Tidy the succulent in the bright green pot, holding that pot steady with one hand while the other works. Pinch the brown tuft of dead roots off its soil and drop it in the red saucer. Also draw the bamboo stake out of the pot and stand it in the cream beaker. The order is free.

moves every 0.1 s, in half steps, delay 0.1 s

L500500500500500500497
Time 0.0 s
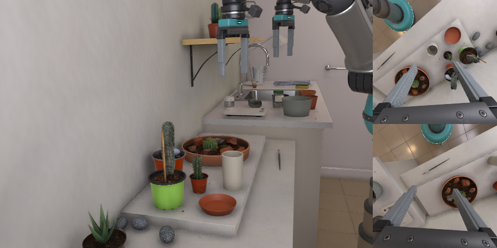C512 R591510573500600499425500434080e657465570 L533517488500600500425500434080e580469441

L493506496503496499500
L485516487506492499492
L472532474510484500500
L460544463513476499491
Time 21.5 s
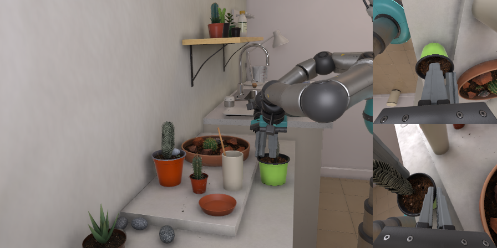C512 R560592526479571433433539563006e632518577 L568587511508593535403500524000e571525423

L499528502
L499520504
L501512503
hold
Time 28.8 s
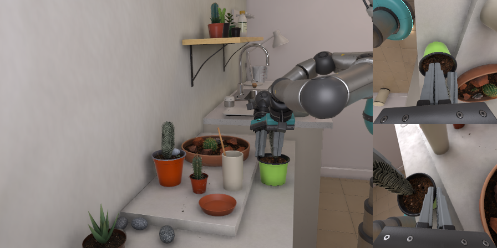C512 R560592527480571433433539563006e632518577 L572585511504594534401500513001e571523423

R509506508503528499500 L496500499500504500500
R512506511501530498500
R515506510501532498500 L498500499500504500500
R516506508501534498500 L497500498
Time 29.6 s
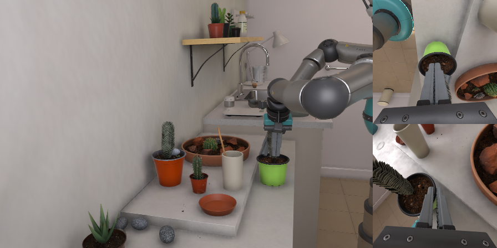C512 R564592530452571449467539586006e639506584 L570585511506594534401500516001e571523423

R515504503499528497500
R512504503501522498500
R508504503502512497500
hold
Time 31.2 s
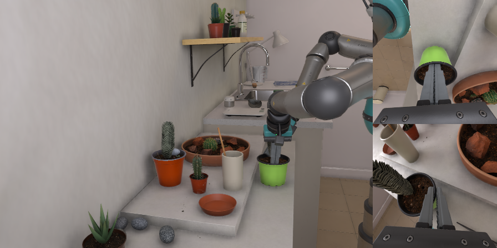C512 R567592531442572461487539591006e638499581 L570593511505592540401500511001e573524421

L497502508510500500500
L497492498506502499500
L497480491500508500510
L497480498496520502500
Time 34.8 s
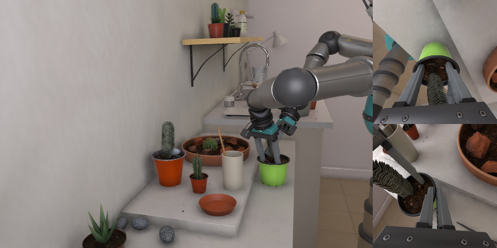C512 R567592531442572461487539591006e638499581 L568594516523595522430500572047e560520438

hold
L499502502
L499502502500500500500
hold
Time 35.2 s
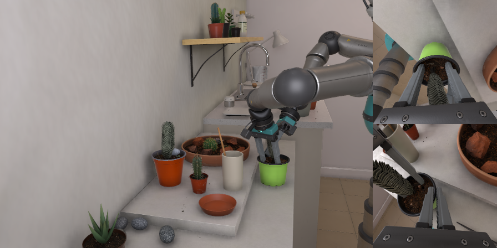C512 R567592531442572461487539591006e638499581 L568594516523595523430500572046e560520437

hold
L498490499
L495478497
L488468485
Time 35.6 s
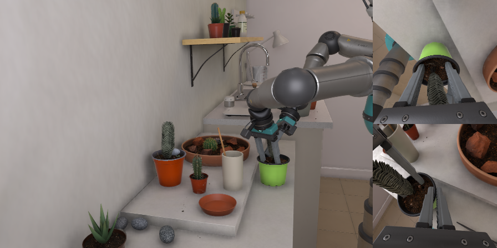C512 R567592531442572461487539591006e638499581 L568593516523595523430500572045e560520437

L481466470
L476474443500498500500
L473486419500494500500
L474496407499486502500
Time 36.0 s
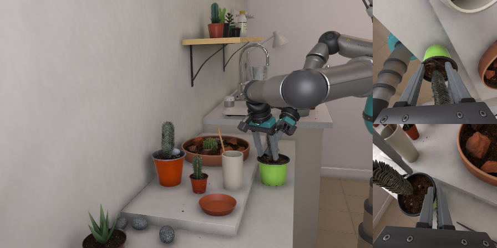C512 R567592531442572461487539591006e638499581 L563586507523595523429500571045e569521426

L472502406496478502500
L468504405494474501500e569520445
L461506411496472502500e564520456
L452512421496472502500e546514471
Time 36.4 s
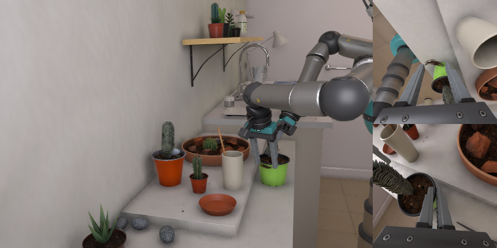C512 R567592531442572461487539591006e638499581 L556586486517595525418500558045e584525413

L439516430496474502500
L430520443496478502500
L424522451496480502500
L420524460497482501500
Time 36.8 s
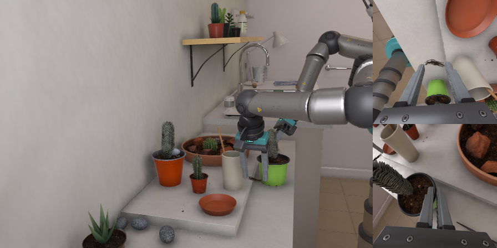C512 R567592531442572461487539591006e638499581 L544590473512596525410500543045e586525412

L420524465499482502500
L422524469499482502500
L427522472499484502500
L443516478499488502500
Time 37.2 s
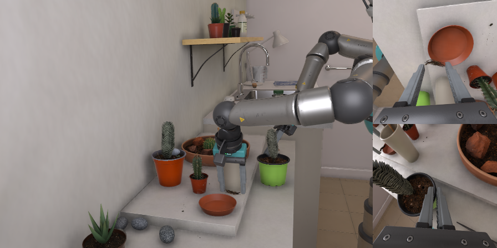C512 R567592531442572461487539591006e638499581 L525596464508596525404500529045e577523418

L462510484499492502500
L481506492
L494502498
hold
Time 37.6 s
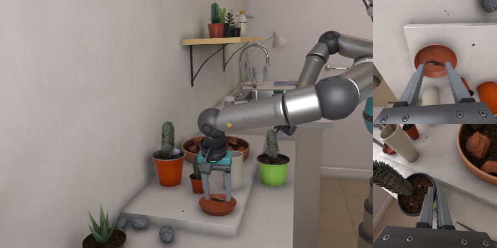C512 R567592531442572461487539591006e638499581 L518598461506596526403500524045e575523420

hold
L501512503
L501522503500500500508
L502524504
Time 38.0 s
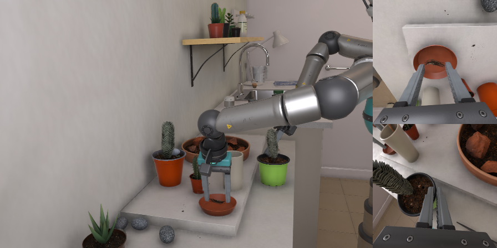C512 R567592531442572461487539591006e638499581 L518599462506597525403500524045e574523420

L501522506
hold
L500500500e500508500
L506480502
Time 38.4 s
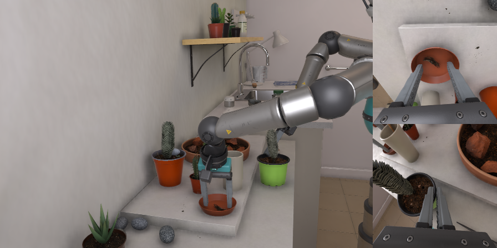C512 R567592531442572461487539591006e638499581 L518603462506597525403500524053e573523421

L515462506500500500497
L536448515
L559444523498500499497
L580454532e546510468
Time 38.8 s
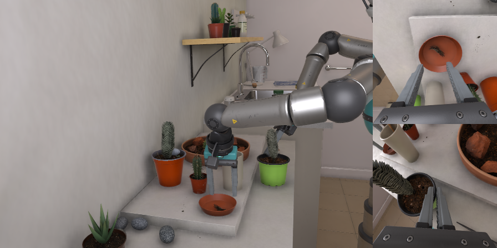C512 R567592531442572461487539591006e638499581 L526592466506597525403500524048e580524416

L590470539501500498497e546512471
L592474546499500497500e536506479
L589476553497498493497e516498491
L575480571493494488500e475490515
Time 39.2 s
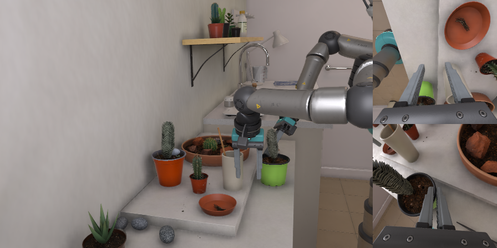C512 R567592531442572461487539591006e638499581 L543586474506597524403500523042e587526411

L562486583488492482497e438484538
L545490594484490477500
L529492600482488473497
L518498602481486470500
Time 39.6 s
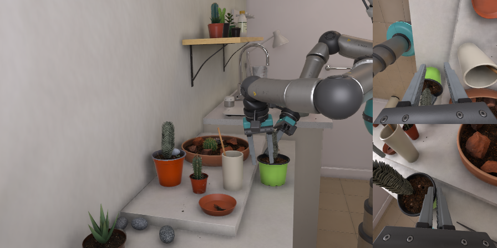C512 R567592531442572461488539591006e638499581 L556583492518597515402515516036e576522418

L510504596482486473497
L504510587484488474500e435484613
L497516575484490474497e451486607
L495516557489492480500
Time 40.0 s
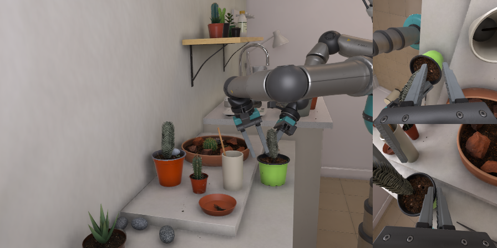C512 R567592531442572461488539591006e638499581 L558585512537593504407537503030e557518443

L496510538493494488497
L498506518497496493500
L498502506499498497497
hold
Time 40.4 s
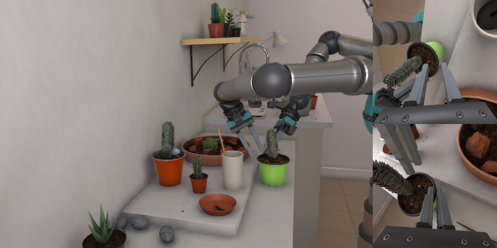C512 R567592531442572461487539591006e638499581 L557587519545589501411545497024e552518456

L500500500502500501497
hold
L498502499
L499512497
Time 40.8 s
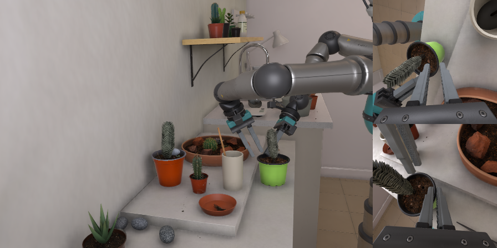C512 R567592531442572461487539591006e638499581 L557587519545589501411545497021e552518456

L502522497
L507528497
L508530498
L507526500
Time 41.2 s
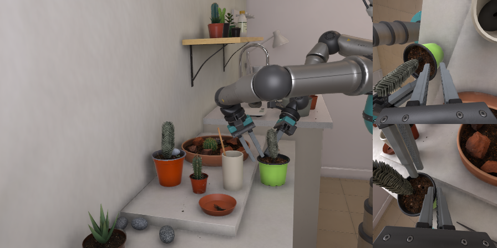C512 R567592531442572461487539591006e638499581 L558592518545589501411545497021e552519456

L507518500
L504510501
L503504499
hold
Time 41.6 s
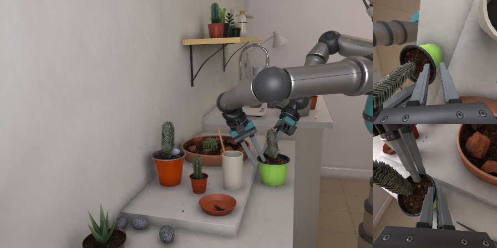C512 R567592531442572461487539591006e638499581 L560595519545589501411545497021e552520456

L500500500499500502496
hold
L500500500500500500496
hold
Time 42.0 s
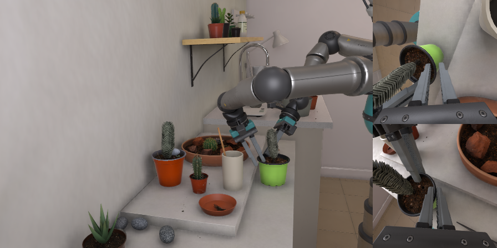C512 R567592531442572461487539591006e638499581 L560595519544590501410544497014e552520456

L500500500500498500496
hold
L500500500500500500497
hold
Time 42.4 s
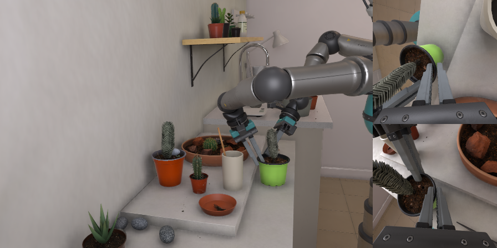C512 R567592531442572461487539591006e638499581 L560595518544590501410544496007e552520456

hold
hold
L498500499502502501497
hold
hold
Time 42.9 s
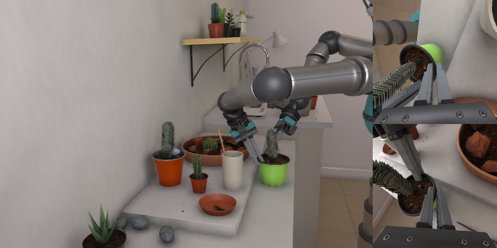C512 R567592531442572462488539591006e638499581 L560595518544590501410544496006e552520456

R500500500500500500500
hold
hold
hold
R500500500500500500500
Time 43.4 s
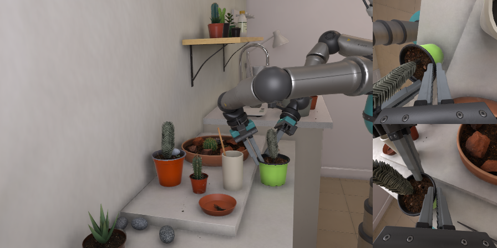C512 R567592531442572462488539591006e638499581 L560595518544590501410544496006e552520456

hold
hold
hold
R500500500500498500506
hold
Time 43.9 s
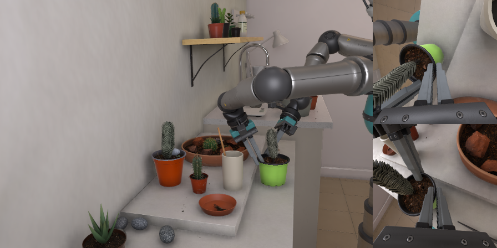C512 R567592531442572462489539591006e638499581 L560595518544590501410544496006e552520456

R499500502500500500510
R499494504500498500500 L499500502501502498505
R499484509
R505464521500498500500
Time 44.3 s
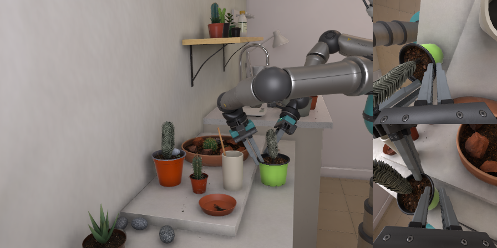C512 R567591532442572461488539591020e639498581 L560595518545589501411545497006e552520456

R516442530
R527426538
R537422542
R536434536 L500492500502498501500
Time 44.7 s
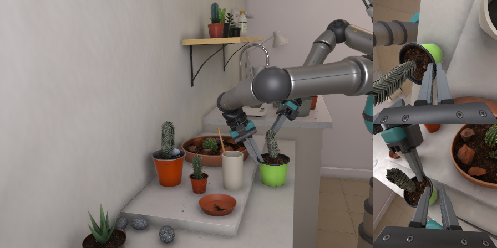C512 R573575540442572461487539591020e651485585 L560595518545590501411545497006e552520456

R527454528 L499478497
R514474515 L501460488501496498500
R507490504 L500448478499490497500
L500442464499484497500
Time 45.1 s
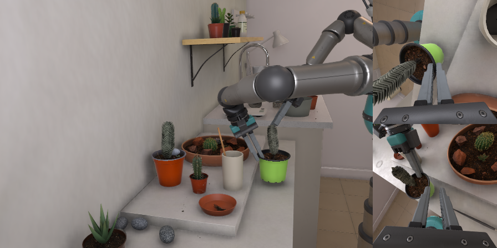C512 R577569544443572461487539591020e658480587 L559588516543590503410544493006e554519451

L500446450501480498500
L501462431501474498500
L501484416499470497500
L501496406499468497500
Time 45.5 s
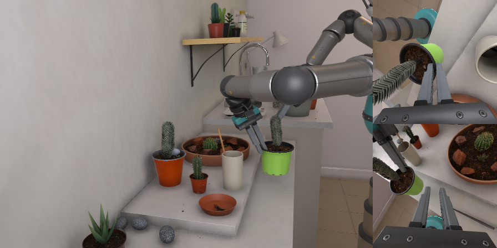C512 R577569544443572461487539591020e658480587 L559580504542590511412543479006e560518438

L500498403499466497500
L502498405499464497500e584522419
L501498406501466498500e586522430
L495500412501466498500
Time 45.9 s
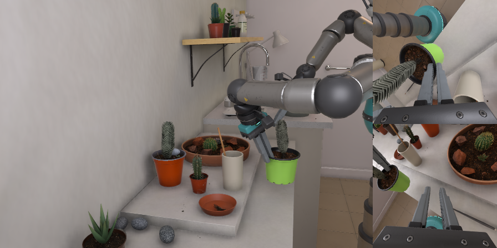C512 R577569544443572461487539591020e657480587 L559580483538590522421544457006e576522419

L484500417499466497500
L472498428499466497500
L461498437500466500500
L451498445500466500500
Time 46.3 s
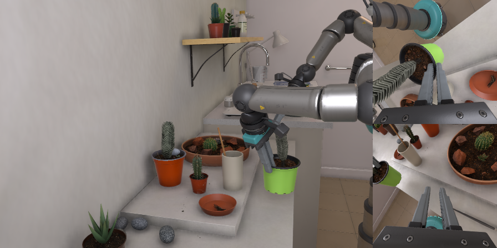C512 R577569544443572461487539591020e657480587 L553580464530590532437544435006e592524408

R500500500 L444498450501466498500e500506500
L440498457501466498500
L437498457500466500500
L437498457500466500500
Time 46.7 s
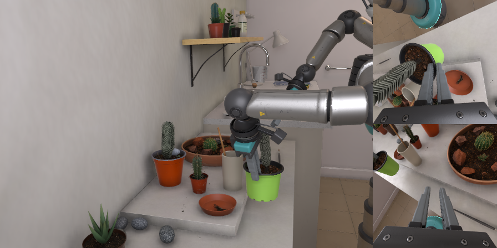C512 R577569544443572461487539591020e657480587 L541580455523590538454544423006e592525408

L439498461500466500500
L437498472500466500500
L436498483500466500500
L436498495503466499500
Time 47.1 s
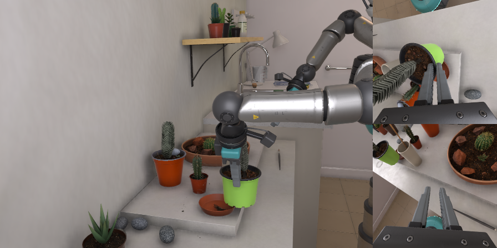C512 R577569544443572461487539591020e657480587 L526580447511590542479543413006e587523411

L438498506503466499500
L437496518500466500500
L436496527500466500500
L435498531502464501500
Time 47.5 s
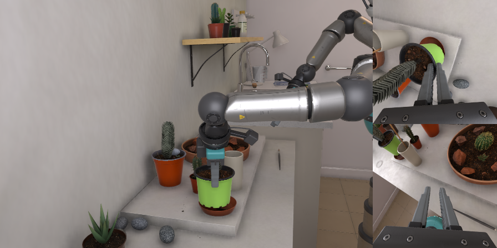C512 R577569544443572461487539591020e657480587 L513580450501590543499543410006e581522414

L437498532502464501500
L437496532500466500500
L436496534501466498500
L441508530502468501500
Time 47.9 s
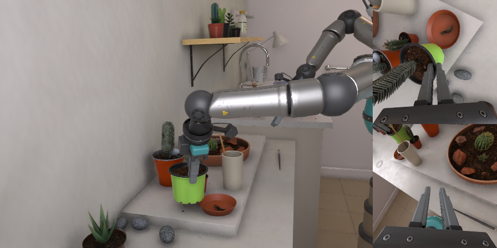C512 R577569544443572461487539591020e657480587 L499580457489590542523543413006e574521420

L452522525502474501500
L466526518502482501500
L480526511502488501500
L492522504
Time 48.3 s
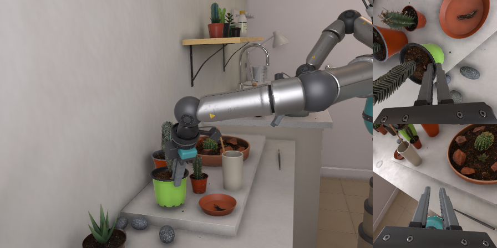C512 R576569544443572461487539591020e657480587 L490585462481590539538544419006e567520427

L500516500
L501510498
L501510498
hold
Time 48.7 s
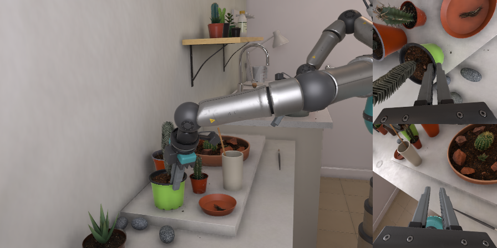C512 R577569544442572461487539591020e657480587 L489588462480589541540545420006e566520428

hold
hold
hold
R497500501
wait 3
L503508499
L502508501497500501510
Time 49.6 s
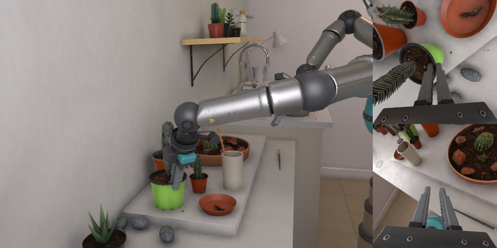C512 R577569544442572461487539591020e657480587 L489588462480589540540545420006e566520428

L502508501498500499506
hold
L501502498
L502500497499502502508
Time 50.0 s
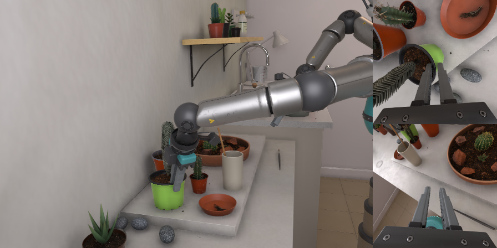C512 R576569544443572461487539591020e657480587 L489588463481590540540544420012e566520428

L503490492
L506476487500500500513
L513454477
L517438468500500500510
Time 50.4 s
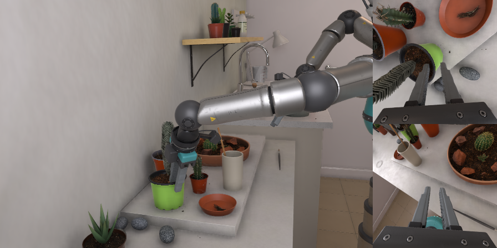C512 R576569544443572461487539591020e657480587 L490585461480590540539544419025e569520425

L521428461e523504477
L523428460501500498506e521510480
L517444468e513504487
L512464479
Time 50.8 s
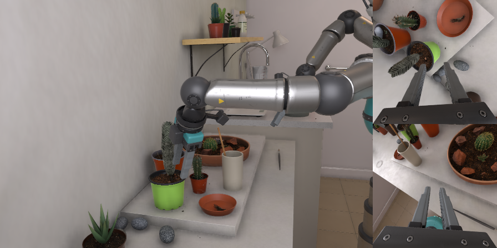C512 R576569544443572461487539591020e657480587 L494569452480589540540545420040e573521421

L505482489
hold
hold
hold
